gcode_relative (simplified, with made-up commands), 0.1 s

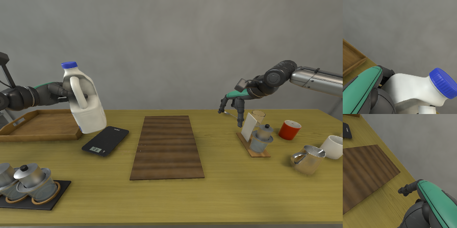R 600 -232 416, 1 0 -100, 94 34 1, 91, tips 15 -7 124, 24 98 127, 6 100 125, -10 40 66, -21 39 59. L 629 334 511, 50 -82 -29, -84 -54 8, 61, tips 6 -5 123, 20 -80 126, 4 -82 126, -12 -85 121, -27 -88 109. Base. Head 0 24. Camera 157 1 703, 85 0 -53, 0 -100 0

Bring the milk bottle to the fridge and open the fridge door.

T1 G91 G1 X0.0 Y0.0 Z0.0 A0.0 B0.0 C0.0 S91.6
T2 G91 G1 X0.0 Y0.0 Z0.0 A0.0 B0.0 C0.0 S45.7
M100 (base) -2.5 -2.5 0.0
